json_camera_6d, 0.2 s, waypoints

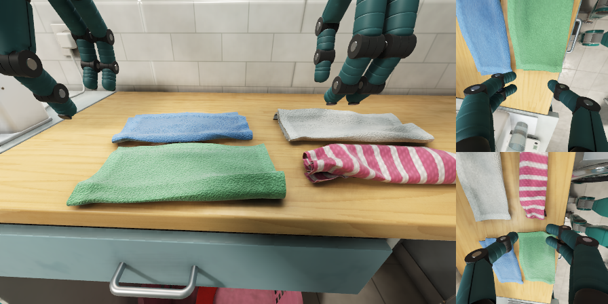R 119 -83 219, 0 77 63, 0 63 -77, 45, tips 0 -31 145, 12 31 147, -12 31 147. L -166 -72 221, -8 75 66, -1 66 -75, 51, tips 0 35 146, 12 -33 147, -12 -33 147. Base. Head 0 33. Camera 1064, 0 -84 -54
{"right": {"position": [0.119, -0.083, 0.219], "rotation": [1.000, -0.001, -0.004, -0.002, 0.633, -0.774], "gripper": 0.045, "thumb": [0.000, -0.031, 0.145], "index": [0.012, 0.031, 0.147], "middle": [-0.012, 0.031, 0.147]}, "left": {"position": [-0.166, -0.072, 0.221], "rotation": [0.997, 0.067, 0.045, -0.011, 0.659, -0.752], "gripper": 0.051, "thumb": [0.000, 0.035, 0.146], "index": [0.012, -0.033, 0.147], "middle": [-0.012, -0.033, 0.147]}, "base": [0.000, 0.000, 0.000], "head": [0.000, 0.576]}

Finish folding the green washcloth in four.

{"right": {"position": [0.119, -0.084, 0.224], "rotation": [1.000, 0.004, -0.001, -0.003, 0.621, -0.783], "gripper": 0.046, "thumb": [0.000, -0.031, 0.145], "index": [0.012, 0.030, 0.146], "middle": [-0.012, 0.031, 0.147]}, "left": {"position": [-0.166, -0.073, 0.226], "rotation": [0.996, 0.070, 0.046, -0.010, 0.648, -0.762], "gripper": 0.051, "thumb": [0.000, 0.035, 0.146], "index": [0.012, -0.033, 0.147], "middle": [-0.012, -0.033, 0.147]}, "base": [0.003, 0.000, 0.000], "head": [0.000, 0.576]}
